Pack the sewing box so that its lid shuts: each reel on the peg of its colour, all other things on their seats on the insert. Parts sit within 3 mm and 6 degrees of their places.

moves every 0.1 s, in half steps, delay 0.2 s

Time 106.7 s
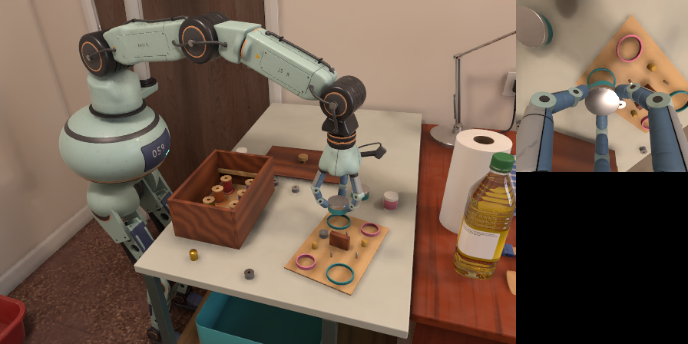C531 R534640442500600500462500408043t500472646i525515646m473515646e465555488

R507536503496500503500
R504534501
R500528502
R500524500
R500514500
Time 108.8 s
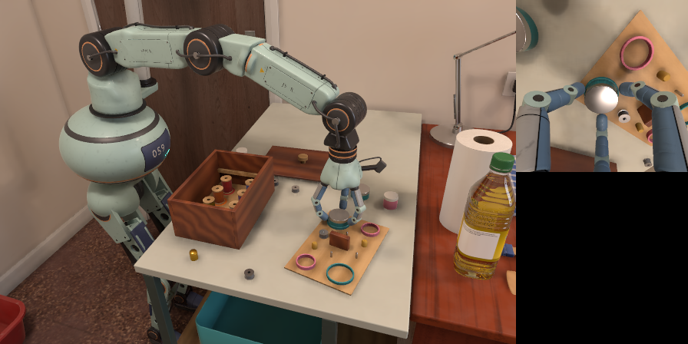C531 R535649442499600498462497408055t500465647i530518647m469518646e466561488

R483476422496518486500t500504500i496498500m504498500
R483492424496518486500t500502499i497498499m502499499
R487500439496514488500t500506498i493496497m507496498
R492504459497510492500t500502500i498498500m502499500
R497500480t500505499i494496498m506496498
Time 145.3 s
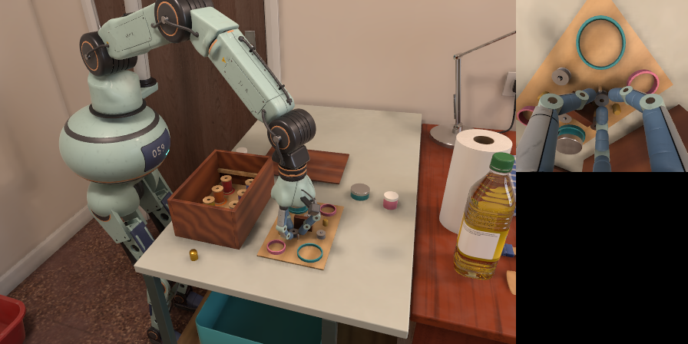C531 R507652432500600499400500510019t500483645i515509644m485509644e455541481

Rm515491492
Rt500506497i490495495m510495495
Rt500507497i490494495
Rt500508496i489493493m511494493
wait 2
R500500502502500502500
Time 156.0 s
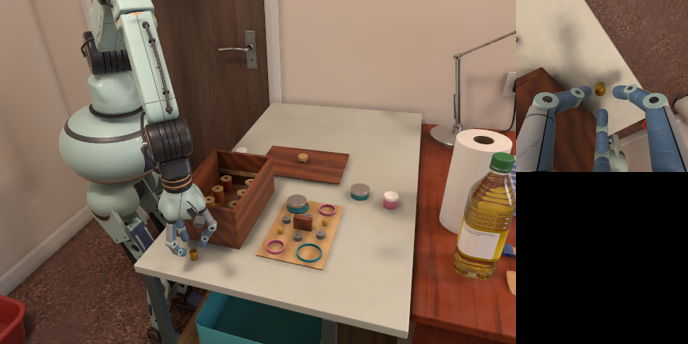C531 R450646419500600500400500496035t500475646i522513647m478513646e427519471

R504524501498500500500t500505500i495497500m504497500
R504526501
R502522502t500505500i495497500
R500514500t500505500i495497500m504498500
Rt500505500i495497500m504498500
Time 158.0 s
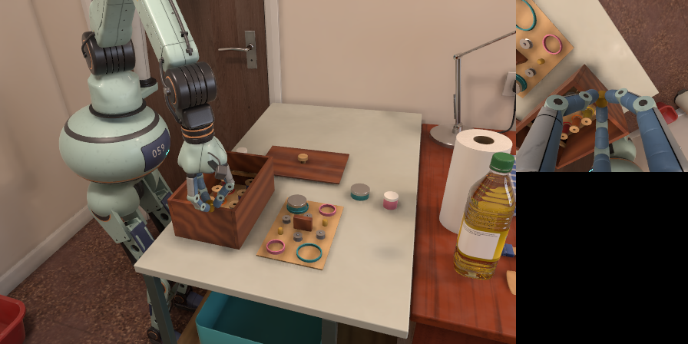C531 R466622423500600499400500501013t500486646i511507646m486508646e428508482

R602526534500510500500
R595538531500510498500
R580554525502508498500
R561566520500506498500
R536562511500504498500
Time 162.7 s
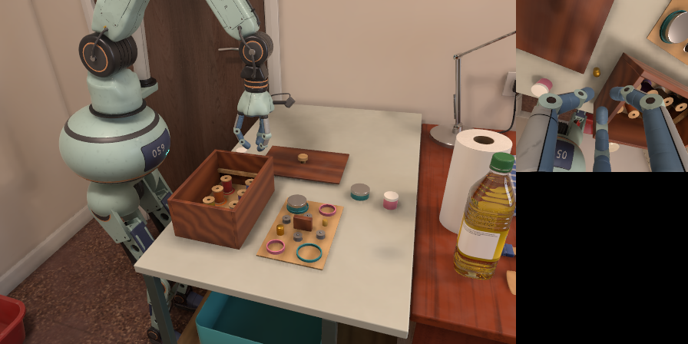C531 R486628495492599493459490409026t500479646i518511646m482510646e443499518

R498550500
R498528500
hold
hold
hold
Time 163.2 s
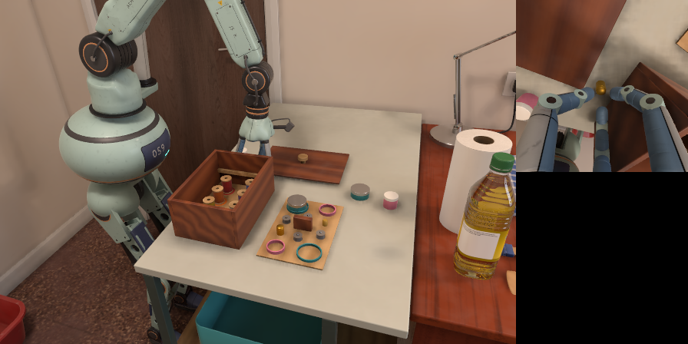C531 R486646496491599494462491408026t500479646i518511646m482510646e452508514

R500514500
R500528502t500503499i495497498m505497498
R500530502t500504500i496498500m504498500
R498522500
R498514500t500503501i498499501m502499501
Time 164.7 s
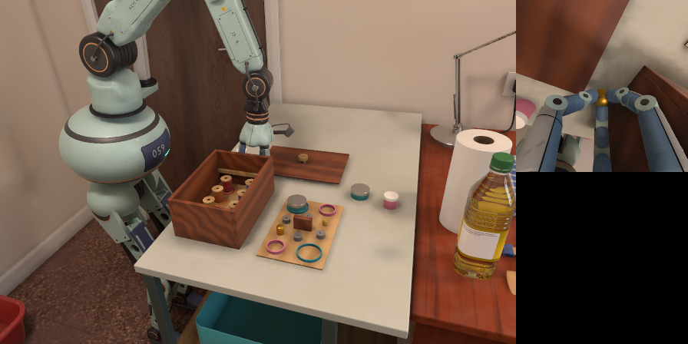C531 R486648496492599494462491408013t500486646i513507646m488507646e454510514

R507398491500502500500
R514406482
R532432457500506500500
R549462432502508500500
R557498421502510500500
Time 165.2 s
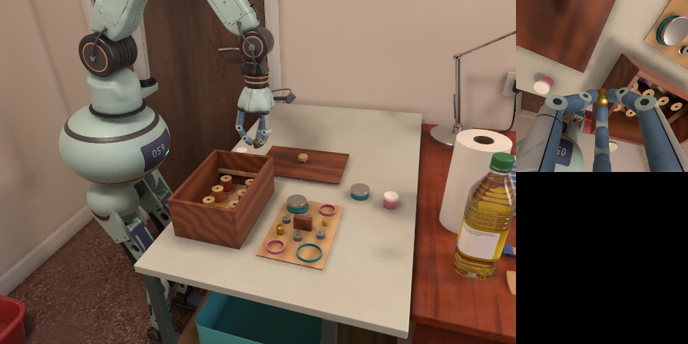C531 R488623493492599493461491409013t500486646i513507646m488507646e440496518

R559522419502512498500
R557534421500512498500
R556538421500510498500
R556540421499510496500
R556540423499510496500
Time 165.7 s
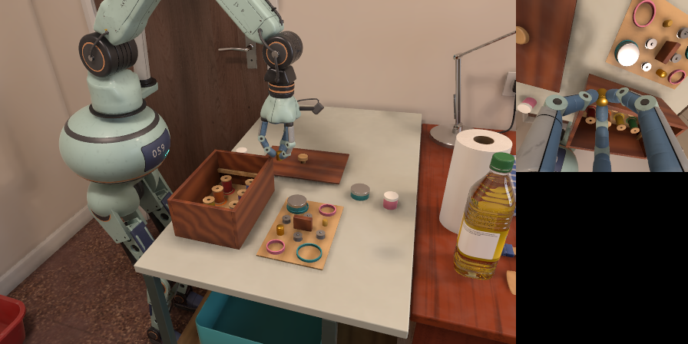C531 R503625472492600496451493413013t500486646i513507646m488507646e448506508

R556540423499510496500
R556540423499510496500
R554540426499510496500
R551538430499508496500
R539528446500506498500
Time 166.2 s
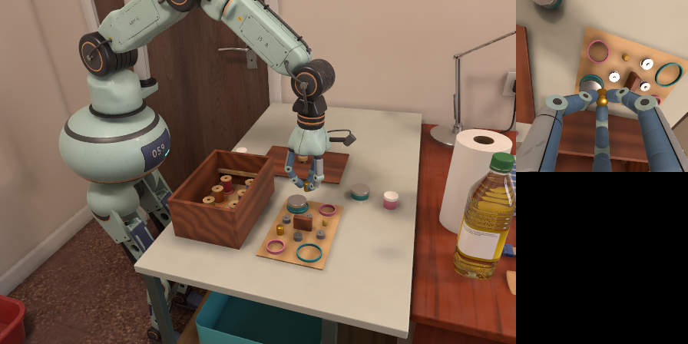C531 R519635451494600498443495418013t500486646i513507646m488507646e458528495

R527520464500504498500
R514510482
hold
hold
hold
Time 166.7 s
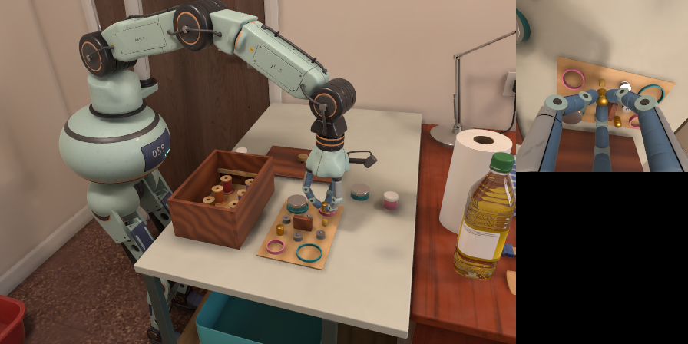C531 R526640441495600498439496421013t500486646i513507646m488507646e463548488

R502518500i490495495
R504536497498502500500
R504540497
R502530500
R498516502
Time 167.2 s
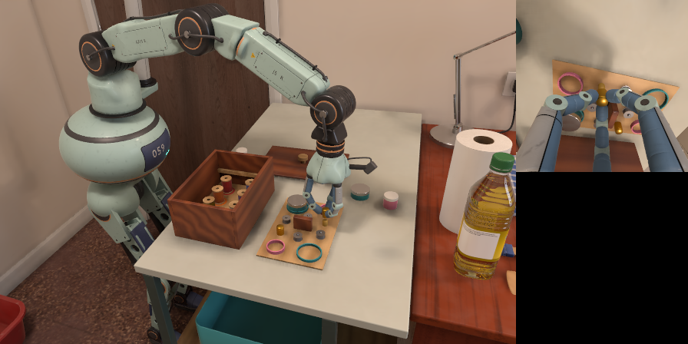C531 R527645440495600497439495421013t500486646i512507646m487507646e463550488

R498506500
hold
hold
R500508500
R500516500t500505498i493496497m508495496
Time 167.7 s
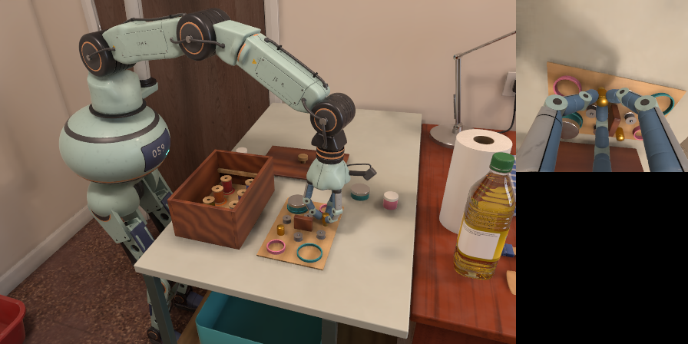C531 R527648440495600497439495421013t500486646i512508646m488507646e464553487

Rt500502499i497499499m503498499
Rt500499500i501500500m499501500
R500500500t500497500i503502500m497502500
hold
hold
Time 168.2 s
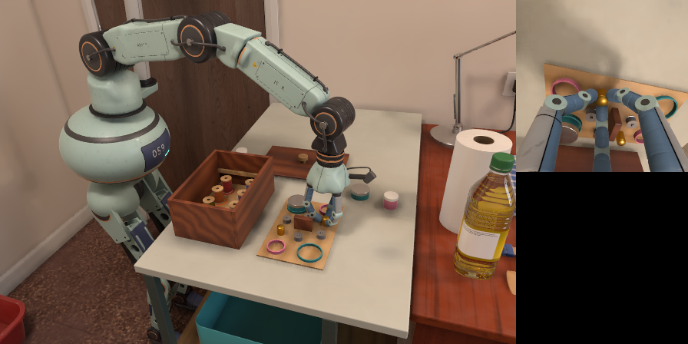C531 R527650440495600497439495421016t500484646i514508646m486508647e464554487

R502494502t500497500i502501500m497502500
R507470507500498500500i502501500
R515446518500498498500t500494500i505503500m495503500
R534448542499496496500t500483500i515508500m485508500
R556464567499494496500t500480500i518510500m483510500
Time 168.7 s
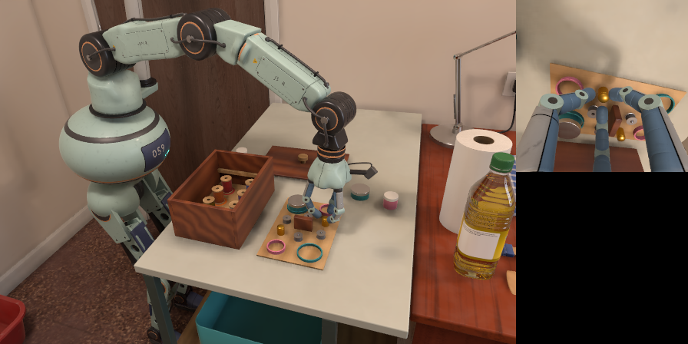C531 R528646441496600497439495421024t500480646i517510646m483510646e464553488

R568490577497494496500
R568510579497494494500
R566522580497492494500
R561522574499492494500
R546520556499496494500
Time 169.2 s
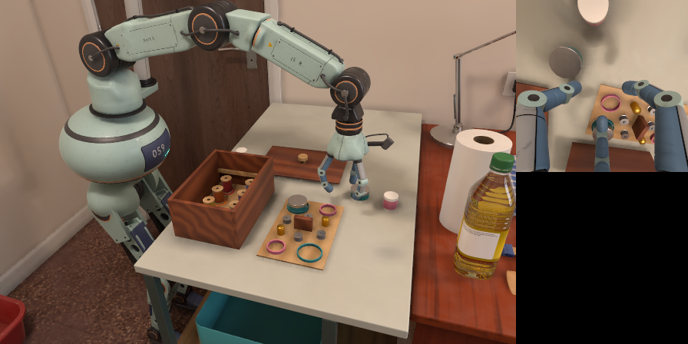C531 R543642460500600495443496418064t500460646i535520646m466520646e469550497

R529514536499498496500
R515508518500498498500
R505504505
hold
hold
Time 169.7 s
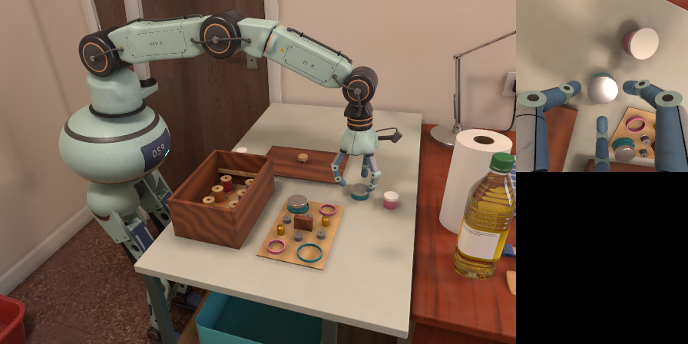C531 R553646471503600494446497416065t500460646i535520646m465520646e474557505

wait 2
R504512497
R505524495t500504500i496498500m504498500
R503528495
R502522498t500504500i496498500m504497500
R502514500t500504500i496498500m504497500
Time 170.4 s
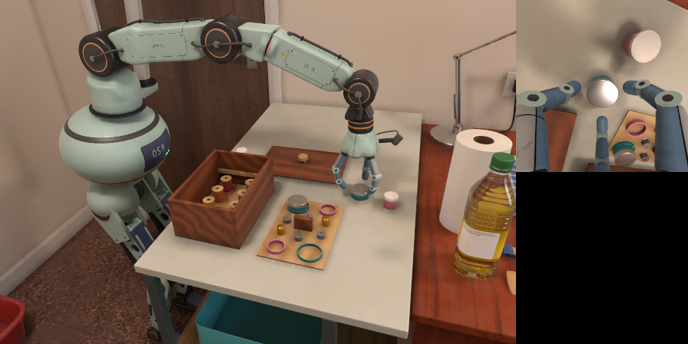C531 R553647471503600494446497416065t500460646i535520646m465520646e474561504

R500506500t500504500i496497500m504497500
Rt500504500m504498500
Rt500504500i496498500m504498500
Rt500504500i496498500m504498500
Rt500504500i496498500m504498500
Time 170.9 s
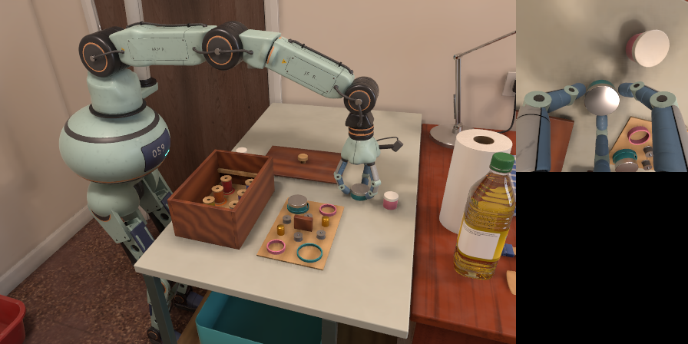C531 R554651470503600494446497416050t500467646i529517646m472516646e474564504

R500496498t500501500i499499500m501499500
R492472489t500504499i494496498m506496498
R482448474t500508497i489493495m512493495
R464446448t500511496i486492494m514492494
R447460427i487493495
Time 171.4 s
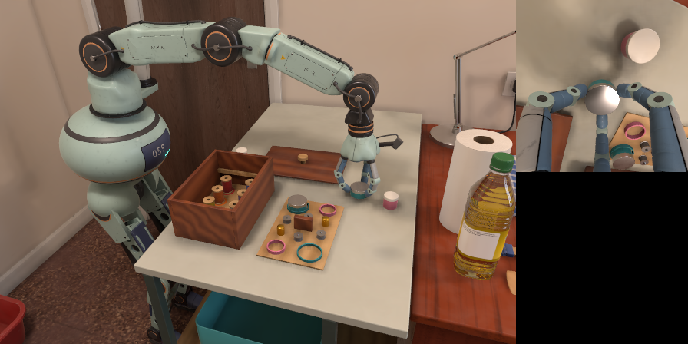C531 R552647468504600494446497416045t500469647i526515646m474515647e474562504

R440476416
R437488412498500502500
R437496410
R437498410
R435500410
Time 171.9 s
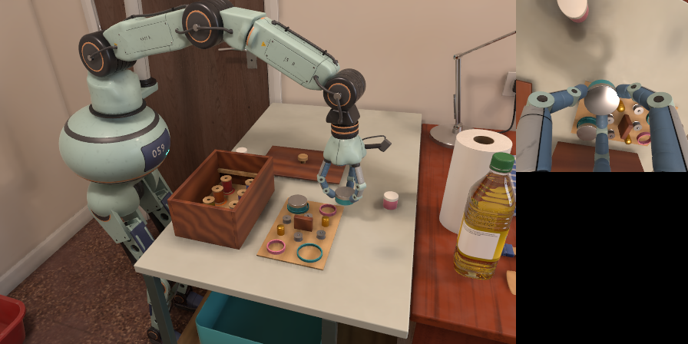C531 R538640448503600494446496416043t500470646i526515646m475514646e467548494

R437500412
R440500416
R442500421498502500500
R455500438
R470500458
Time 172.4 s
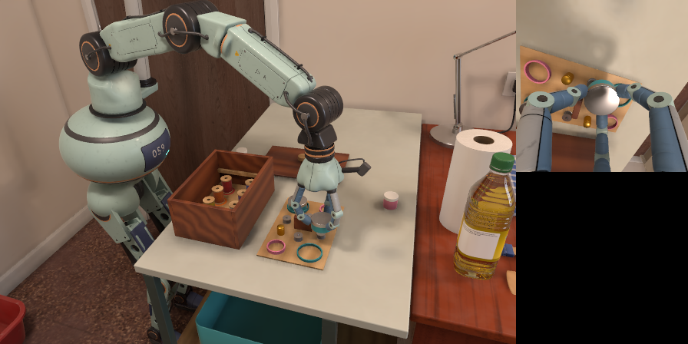C531 R521640424503600494446496416043t500470646i526515646m475514646e458547482

R485500478
hold
hold
R500500500
R500502500
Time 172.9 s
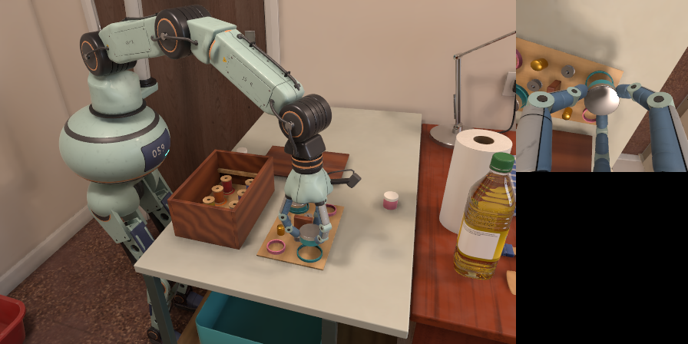C531 R515640416503600493446496416043t500470646i526515646m475514646e454549477

R498514500
R496528501
R496536501
R498536500
R500530500
R500522502
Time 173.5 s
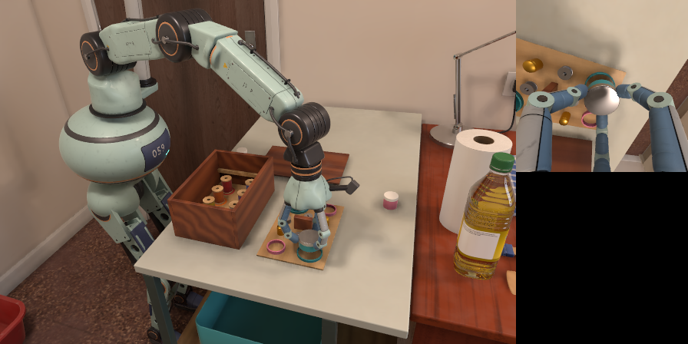C531 R514645416503600493446496416043t500470646i526515646m475514646e455551476

R500512502
R500504500
hold
hold
Rt500508498i491494497m510494497
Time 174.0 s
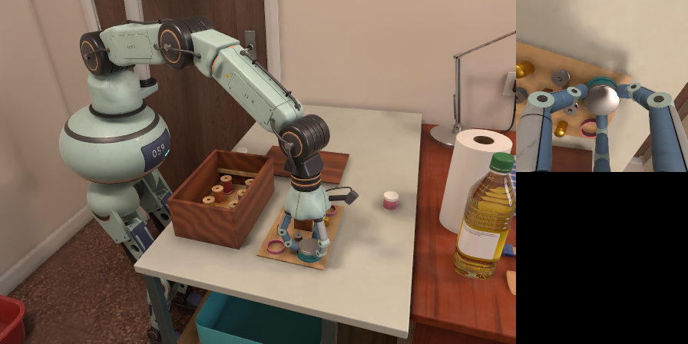C531 R514650416503600493446496416043t500470646i526515646m475514646e455554476

Rt500503499i497498499m503498499
Rt500499500i501501500m499501500
Rt500497500i503502500m497502500
Rt500497500
hold
Rm498501500
Rt500499500i501501500
R500496500t500497500i503501500m497502500
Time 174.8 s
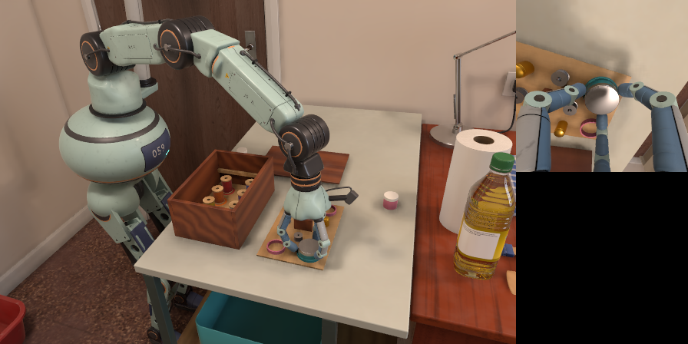C531 R514650416503600493446496416051t500466646i529517646m471516646e455554476

R507474505500498498500
R518450514499494496500t500501500i499499500m501499500
R538446529497488494500t500506499i494497499m507496499
R559456546495484491500t500502500i498499500m502499500
R573472556492480489500t500504499i495498499m505497499
R575490558490480489500t500499501i502501501m498501501
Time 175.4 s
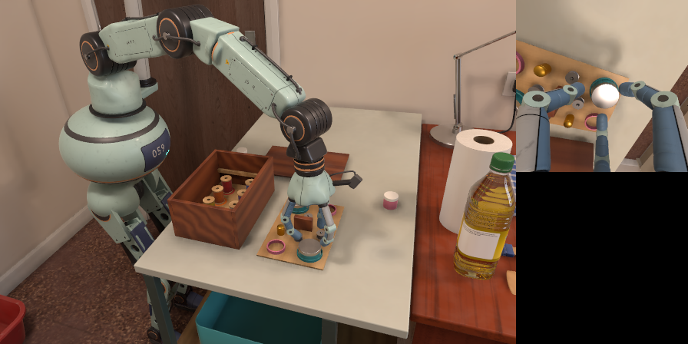C531 R519642419506600492450496414052t500466646i529517646m471517646e456548479

R577502560490480489500
R577506560490478487500t500498501
R577508558488478488500
R577508558488478490500
R579510561488478490500
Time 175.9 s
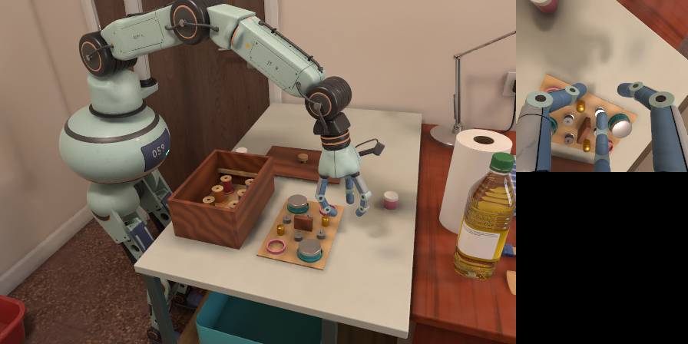C531 R538638433517598486465493407049t500467647i528516646m472516647e462544489

R577510560488480490500
R575510558488480490500
R566508553488482490500
R552506541491486491500
R536504527493490495500
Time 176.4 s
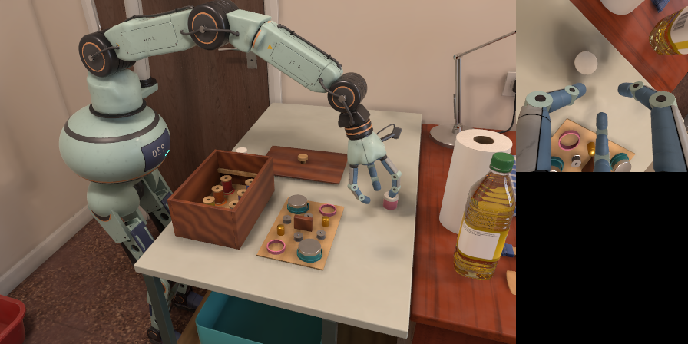C531 R559641449529594481483485403051t500467647i529517647m471516647e470551499

R518502514
hold
R500500500
R500500500
R500504500
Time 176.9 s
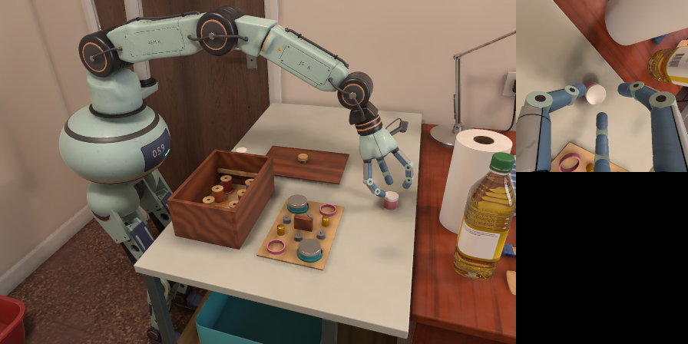C531 R569642457536591478492479402051t500467647i529517647m471516647e472555503

R500522500
R498542500498500498500t500505500i496497500m505497500
R498546500
R500538500t500506500i495497500m505497500
R500522500t500506500i495498500m505497500
R500510500t500505500i495498500m505497500
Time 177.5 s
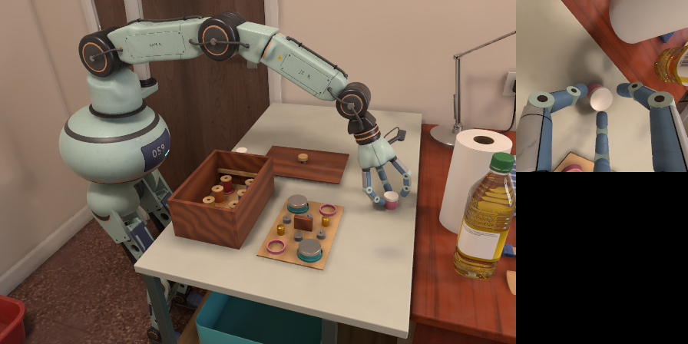C531 R569649457536590477492479403044t500470647i527515647m474515647e473559503

Rt500505500i495498500m505497500
Ri498499500
Rt500504498i495497498m506496497
Rt500508496i489493495m511493494
R498498498t500511495i485491493m515491492
